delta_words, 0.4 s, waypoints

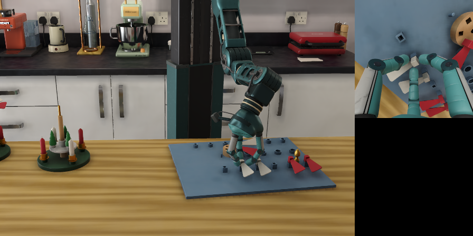R 195 551 1128, -2 100 7, 79 -3 61, 22, tips 0 -19 153, 17 10 153, -17 10 152. Base. Camera 600, 0 35 94, 100 -1 0

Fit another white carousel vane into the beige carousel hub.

R down 1 tipaway 0 close 11t500506500i495497500m504498500 B500500500
